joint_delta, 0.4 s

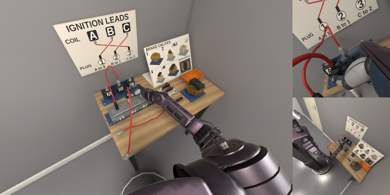R joints 16 32 -22 91 73 -25 40, 566 -111 168, 27 91 -33, 96 -29 -1, 12, tips 13 26 104, 19 50 105, 5 51 103, -9 36 47, -18 35 43. Torso joints 810. Base. Head -23 51. Camera 120 -33 675, 57 -25 -78, -40 -92 0

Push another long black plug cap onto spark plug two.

R502484528556273389687488t504514496i499490497m500497499r500500500l500500500 B500500500 E500499
